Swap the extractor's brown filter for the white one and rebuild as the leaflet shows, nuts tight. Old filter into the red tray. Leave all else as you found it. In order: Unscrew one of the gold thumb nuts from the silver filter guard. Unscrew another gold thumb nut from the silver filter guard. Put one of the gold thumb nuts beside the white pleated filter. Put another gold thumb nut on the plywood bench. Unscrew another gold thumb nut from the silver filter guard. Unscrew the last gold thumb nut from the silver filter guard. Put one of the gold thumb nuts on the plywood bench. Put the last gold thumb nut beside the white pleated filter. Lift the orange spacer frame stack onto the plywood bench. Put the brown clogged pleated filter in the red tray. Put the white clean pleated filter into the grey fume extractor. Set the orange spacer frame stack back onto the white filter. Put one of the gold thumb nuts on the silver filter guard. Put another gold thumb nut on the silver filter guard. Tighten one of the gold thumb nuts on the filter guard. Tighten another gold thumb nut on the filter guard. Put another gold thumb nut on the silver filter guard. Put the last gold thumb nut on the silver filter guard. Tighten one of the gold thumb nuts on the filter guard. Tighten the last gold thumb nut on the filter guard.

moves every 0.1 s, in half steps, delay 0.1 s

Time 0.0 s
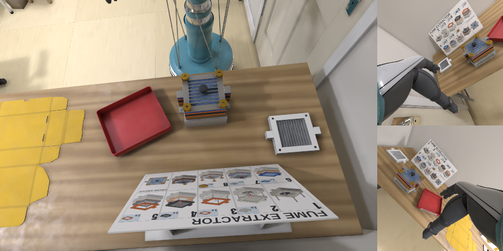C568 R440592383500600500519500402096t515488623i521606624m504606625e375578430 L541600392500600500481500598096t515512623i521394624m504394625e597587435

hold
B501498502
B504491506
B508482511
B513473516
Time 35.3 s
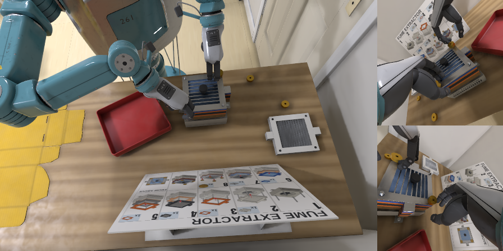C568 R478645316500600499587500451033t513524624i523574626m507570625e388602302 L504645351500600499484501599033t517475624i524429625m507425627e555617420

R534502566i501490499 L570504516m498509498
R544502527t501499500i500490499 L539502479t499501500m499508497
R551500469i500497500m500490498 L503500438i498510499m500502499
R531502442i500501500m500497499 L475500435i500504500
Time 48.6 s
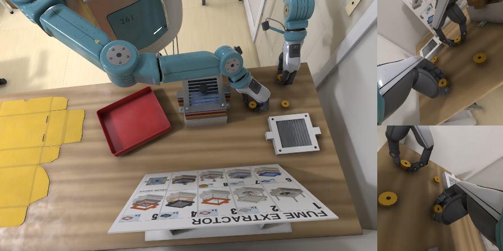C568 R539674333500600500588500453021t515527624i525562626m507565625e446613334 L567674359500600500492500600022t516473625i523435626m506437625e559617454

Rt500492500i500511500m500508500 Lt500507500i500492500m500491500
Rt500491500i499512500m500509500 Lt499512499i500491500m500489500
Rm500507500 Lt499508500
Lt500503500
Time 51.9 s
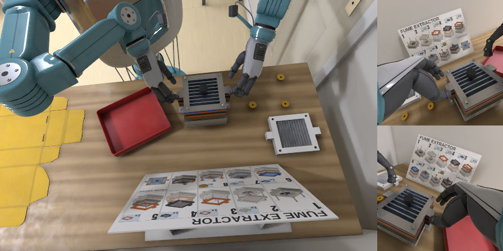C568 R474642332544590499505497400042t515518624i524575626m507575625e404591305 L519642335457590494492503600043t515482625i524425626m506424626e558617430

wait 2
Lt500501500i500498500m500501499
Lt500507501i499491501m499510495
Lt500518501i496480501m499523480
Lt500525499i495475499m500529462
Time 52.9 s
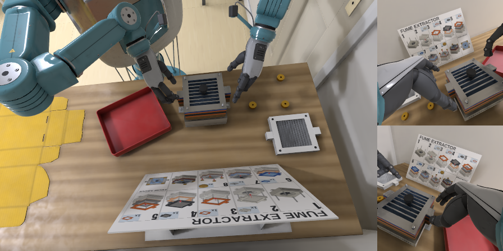C568 R475642332544590499505497400042t515518624i524575626m507575625e404591305 L519642335457590494492503600069t515510623i517396624m506456578e558617430

Lt500501500
hold
hold
Rt500496501i499506501m499495497
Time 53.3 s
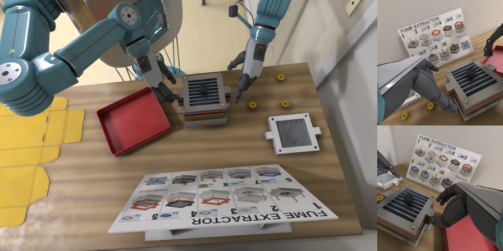C568 R475642332544590499505497400042t515518624i524575626m507575625e404591305 L519642335457590494492503600072t515512623i515395624m506456575e558617430

Rt500487502i497516502m498479485
Rt501477500i495524499m499473469
Rt501476498i494523497m501477457
Rt501483497i495514496m501489470
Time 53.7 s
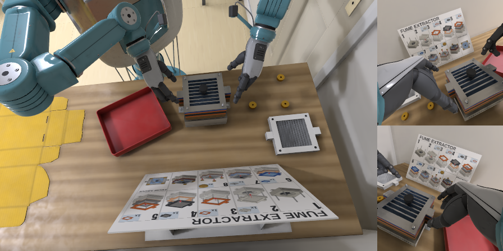C568 R475642332544590499505497400053t515505626i521592627m505554608e404591305 L519642335457590494492503600072t515512623i515395624m506456575e558617430

Rt500491498m501499485
Rm500500493
hold
hold
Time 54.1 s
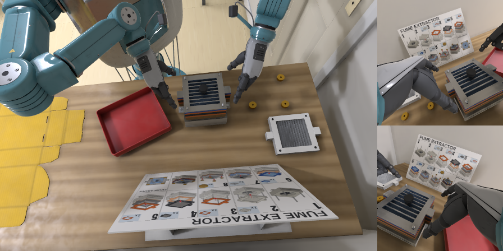C568 R475642332544590499505497400072t515488623i516605623m506544577e404591305 L519642335457590494492503600072t515512623i515395624m506456575e558617430

hold
hold
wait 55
R503516501t500502501i499494502 L497516499t500499500i500501500
R504534499t500507501i499486502 L494532499501500502500t500493501i500507501
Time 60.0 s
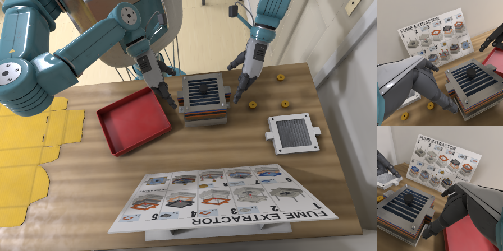C568 R475642332544590499505497400072t515488623i516605623m506544574e404591305 L519642335457590494492503600072t515512623i515395624m506456575e558617430

R509552499501500502500t500512501i500483501 L490550499t500488501i500512501
R512558500t500513501i500488500 L490558499t500485501i500515501
R510552501t500510501i500489500 L490554499t500487500i500513500
R507540500i500487500 L493540500t500488500i500513500
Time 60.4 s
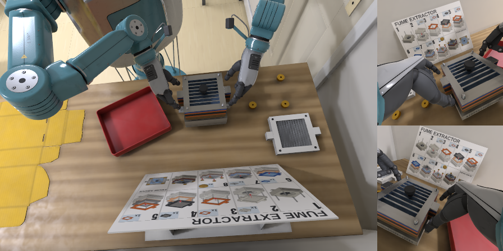C568 R476653332543590500505498400049t515501626i515587625m506544574e407596305 L517653335457590495492502600050t515498624i515410625m506456575e557621430

R506528501t500503498 L493528500t500486500i500512500e498506504
R506518501t500507499i500495500 L496518501t500495500i500503500
R503510501t500510499i500498500 L497508499t500491499i500508499m500500497
Rt500511500 L500504500t500499500i500503500m500500499
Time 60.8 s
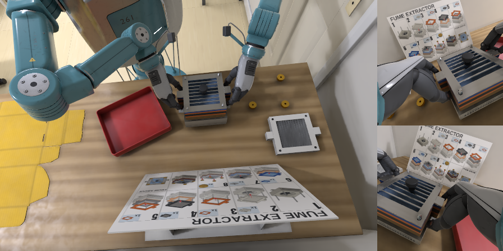C568 R478658332543590500505497400037t515508624i515576625m506544574e408600306 L516658335457590494492502600032t515486624i515421625m506456574e556623431

Rt500501500i500496500 Lt500497500m500500501
Rt500505500i501491499m500500498 Lt500497500i500504500m500500501
Rt500503500i500501500m501500500 Lt501489498i501512498m500500498
Rt500509500i500498500m500500501 Lt500496500i500504500m500500501
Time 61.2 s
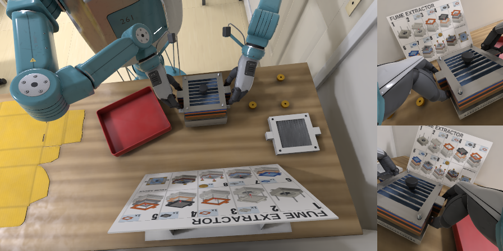C568 R478658332543590500505497400027t515515624i516570625m506544573e408601306 L516658334457590494492502600024t515481624i515427625m506456574e556624431

Rt500511500i499494500m500500501 Lt500494501i500506501m500500501
Rt500511500i500489500 Lt499492501i499507501
Rt500511500i500493500 Lt500498500i500501500
Rt500504500i500495500 Lt500494498i500506498m500500499
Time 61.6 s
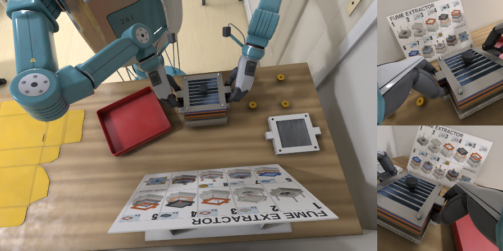C568 R478658332543590500505497400012t515527624i515565625m506544574e408601306 L516658334457590494492502600011t515472625i515435626m506457574e556624431

Rt500501499i500497499 Lt501490497i502511496m500500497
Rt500506497i501491497m500500498 Lt501486496i502515495
Rt501513496i502486495m500500497 Li502513496m500500497
Rt501515496i502486495m500500497 Li502513496m500500497
Ri502486496m500500497 Lm500500497
R500498500m500500497 L500498500m500500497
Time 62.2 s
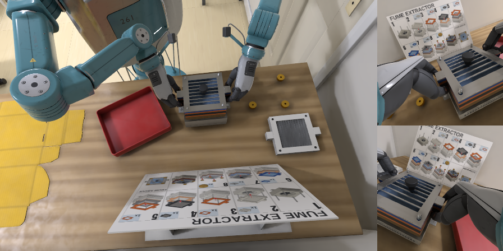C568 R478658332543590500505497400009t515529624i515562625m506544572e408601306 L516658334457590495492502600009t515471624i516437625m506456570e556624431

R500496500m500500497 L500496500m500500497
R500492500m500500497 L500492500
R500488500 L500486500498500501500m500500497
R498486501m500500497 L500486500
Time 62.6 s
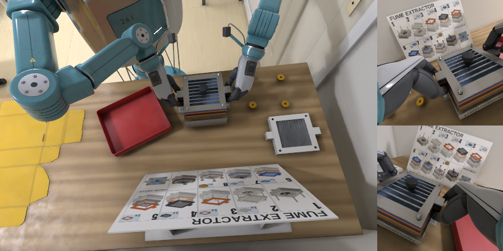C568 R478658332543590500505498400009t515529624i515562625m506544568e408600306 L516658334457590495492502600009t515471624i516437625m506456566e556624431

hold
Rm500500497 L500494500m500499498
R500496500
hold
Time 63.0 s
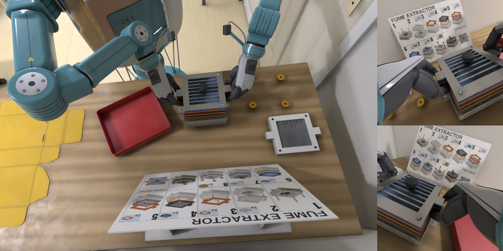C568 R478656332543590500505497400009t515529624i515562625m507544565e408599305 L516656334456590494492503600009t515471624i516437625m506456564e556623431

R500496500m500501499 L500496500
R500486500 L500486500
R500472500 L500472500
R498460501 L501460502
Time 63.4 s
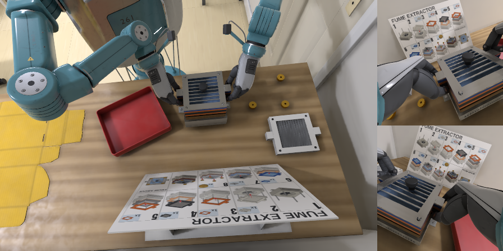C568 R478655332543590500505498400010t515529624i515562625m507545563e408599305 L516655334456590494492503600010t515471624i516437625m506455563e556623431

R498454501 L499454503
R500450500500498500500 L500450500
R500450500 L500450500
R501454502 L503452501
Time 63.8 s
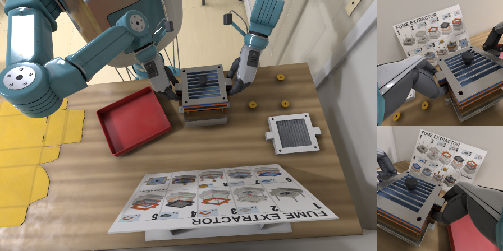C568 R478646332543590500505497400010t515529624i515562625m507545563e407594305 L516647334456590494492503600010t515471624i516437625m506455563e557619430

R504460502 L504460502
R512470504 L514470503
R523484506500502500500 L525484505500502500500
R541494512 L540494507
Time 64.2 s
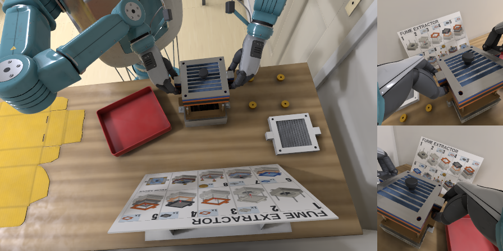C568 R479638332543590500506497400010t515529624i515562625m507545563e407589306 L517638335456590494492503600010t515471624i516437625m506455563e558616429

R556498516500502500500 L557500511500502500500
R575500520500504500500 L576500515500504500500
R589500523 L590500518500504500500
R598500527499504498500 L599502519500504500500e506490520
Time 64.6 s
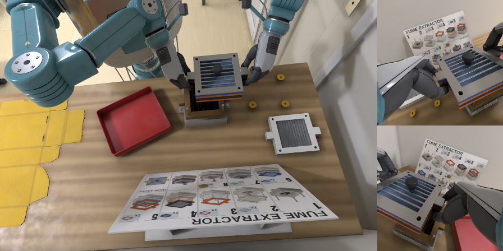C568 R490638335543590499503497400010t515529624i515562625m507545563e418589310 L529638337456590495494503600010t515471624i516437625m506455563e559615433

R600500528499504498500 L601502520500504500500e504488514
R601502527500504500500 L603502519500504500500
R600502526502504499500 L601500520499504498500
R593502525501504497500 L595500517499504498500
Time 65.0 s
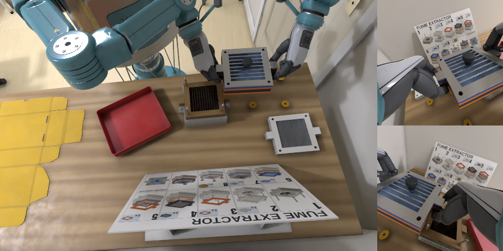C568 R511639341543590498500497400010t515529624i515562625m507545563e435590321 L549639341456590496497503600010t515471624i516437625m506455563e559614436

R584500522499504498500 L584500515500504500500
R566504517 L567504511500504500500
R549510513499502498500 L551512509
R534522509e523530528 L535522506501502497500
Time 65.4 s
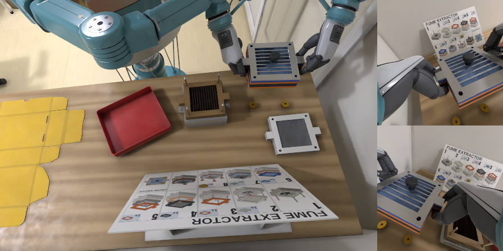C568 R528639345542590497497497400010t515529624i515562625m507545563e447591334 L567640344455589497500503600010t515471624i516437625m506455563e559613432

R522534505e514544517 L522532505t502487496
R510550501e504554507 L511550502
R503564501e501560504 L503564501
R498578501e499562506 L498578501
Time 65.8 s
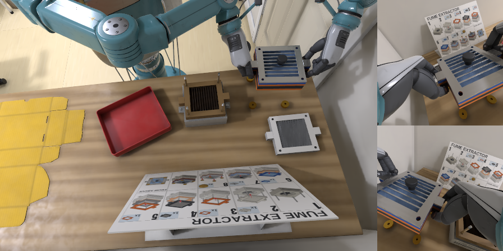C568 R534646347543590496497497400010t515529624i515562625m507545563e451599338 L572647345456590498501503600010t515470624i516437625m506455563e558614430

R500580500e495562508 L500580500
R497574499e497560509 L500572500
R498564501e495550510 L500562500
R497546499e497536509 L499546498
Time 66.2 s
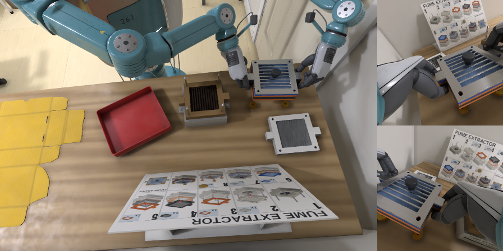C568 R534663347543590496497497400010t515529624i515562625m507545563e450612340 L572663346456590498501503600010t515470624i516437625m506455563e556621429

R498532501e497526507 L500532500
R498522501e496522505 L498522501
R500516500e496520505 L500516500
R500508500 L500508500
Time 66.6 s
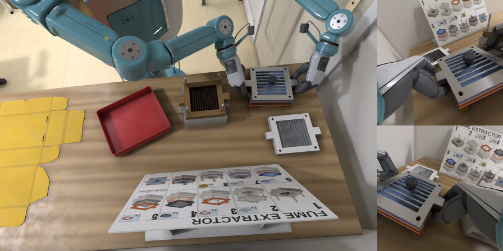C568 R534671347543590496497497400010t515529624i515562625m507545563e450619342 L572671345456590498501503600010t515470624i516437625m506455563e555624428

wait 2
R500502500t500507498i501493498 Lt501493498i501507498
Rt499500500i500499500 Lt500501500i500501500
Rt500499500i500501500 Li500499500
Rt500499500i500502500 L500502500t500501500i500498500
Rt500498500i500502500 Lt500502500i500498500
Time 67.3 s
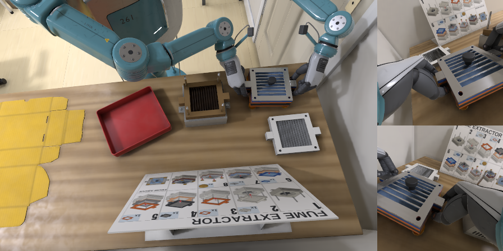C568 R534672347543590496497497400012t515527624i515564626m507545563e449620342 L572672345456590498501503600012t515472624i516436625m506455563e555624428

Rt500497500i500502500 Lt500503500i500497500
Rt500492500i500509500m500498503 L500500500t500508500i500492500m500501504
Ri500510500m500498505 Lm500501506
Rm500498507 Lt500506501i500494501m500500506
